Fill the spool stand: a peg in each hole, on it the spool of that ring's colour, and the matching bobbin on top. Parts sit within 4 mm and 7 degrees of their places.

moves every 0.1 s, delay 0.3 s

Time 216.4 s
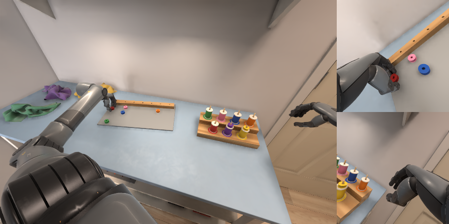C540 R632591352481586547506453588022t517527623i525566625m506566625r486567621e611584227 L409630420501600503485504401024t516474624i525434625m506434625r487460567e407586305 E541540

Lt501495499i500502499m500501499r500500498
Lr500500497
L499501500t501493498i500504499m500503499r500500497
L499497500r500500497
L500491500
L500483500
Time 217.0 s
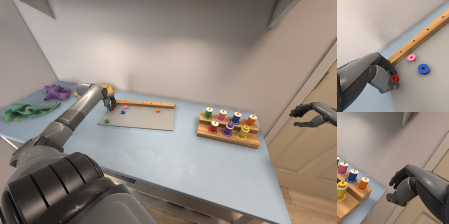C540 R632591352481586547506453588022t517527623i525566625m506566625r486567621e611584227 L409630420501600503485504401020t517472624i525436625m506436625r487460565e407586305 E541540

L500479499m500503499r500499499
L500481500
L500486500
L500493500
L500498500
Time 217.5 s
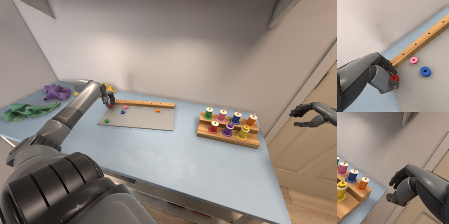C540 R632591352481586547506453588022t517527623i525566625m506566625r486567621e611584227 L409623419501600504485504401019t517472624i525436625m506437625r487459562e406584305 E541540

hold
hold
L508499497500501500500
L517497494500503500500
L529494489500505500500
L540492486500507500500
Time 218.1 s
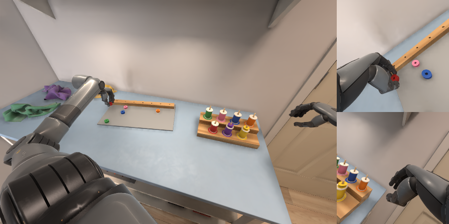C540 R632591352481586547506453588022t517527623i525566625m506566625r486567621e611584227 L409620419501600504485504401019t517472624i525436625m506437625r487459562e405583305 E541540

L547491484500508500500
L551491482500508500500e497501495
L552491482499508500500
L552491482499509499500
L552490482500509499500
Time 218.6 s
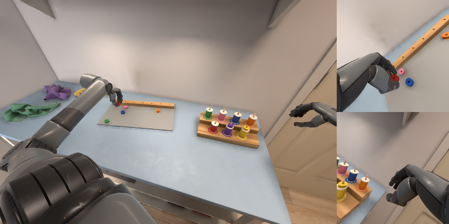C540 R632591352481586547506454588022t517527623i525566625m506566625r486567621e611584227 L429617413501600504474504404019t517472624i525436625m506437625r487459562e404585301 E541540

L552491482500509499500
L552491482500509500500
L551490482500508500500
L551490482499508499500
L552490482499509499500e507493516
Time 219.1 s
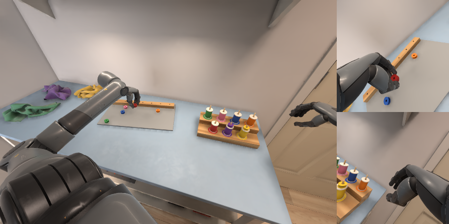C540 R632591352482586547506453588022t517527623i525566625m506566625r486567621e611584227 L458612403502600503458504409019t517472624i525436625m506437625r487459562e405585303 E541540

L552491482500509499500
L552491482500509500500
L551491482500508500500
L551490482500508499500t500494499r500500499
L552490482500509499500
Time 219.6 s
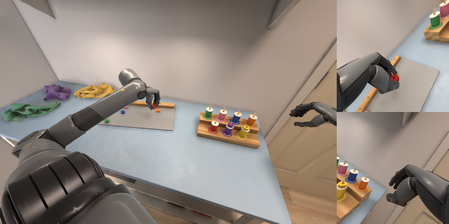C540 R632591352482586547506454588022t517527623i525566625m506566625r486567621e611584227 L486607394502600503444504417019t517472624i525436625m506437625r487459562e410582312 E541540

L551490483500509499500
L551490483500509499500
L552491482499509499500
L552491482499510499500
L551491482500511500500
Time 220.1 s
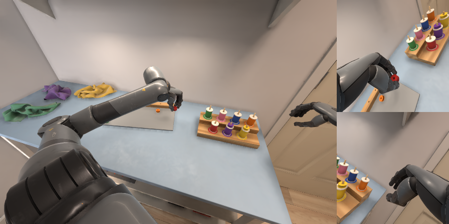C540 R632591352482586547506454588022t517527623i525566625m506566625r486567621e611584227 L518601383503600502430504428019t516472624i525437625m506437625r487459561e422579325 E541540

L551492482500512499500
L551494482500512499500
L548498484500508499500
L542503486
L527508490
